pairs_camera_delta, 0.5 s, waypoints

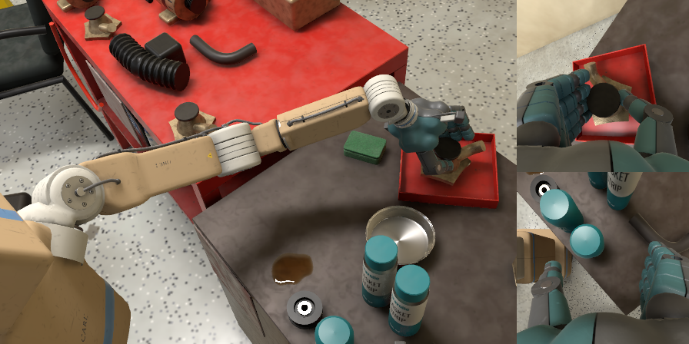R 230 403 950, 14 23 96, 99 2 -14, 156, tips 0 -96 181, 43 93 184, 14 93 184, -14 93 184, -43 93 184. L 440 -54 1284, 70 36 62, -22 93 -29, 47, tips 0 38 179, 43 -34 183, 14 -34 183, -14 -34 183, -43 -34 183. Camera 1136, -13 -59 -80

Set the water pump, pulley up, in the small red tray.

R: position x=-2 y=+0 z=-1 | L: position x=+2 y=+19 z=+26 rotation rx=+0.5 ry=+0.4 rz=-0.3 grip=-15 thumb thumb_x=+0 thumb_y=-26 thumb_z=-7 index index_x=+0 index_y=+11 index_z=-2 middle middle_x=+0 middle_y=+12 middle_z=-3 ring ring_x=+0 ring_y=+13 ring_z=-4 little little_x=+0 little_y=+11 little_z=-3
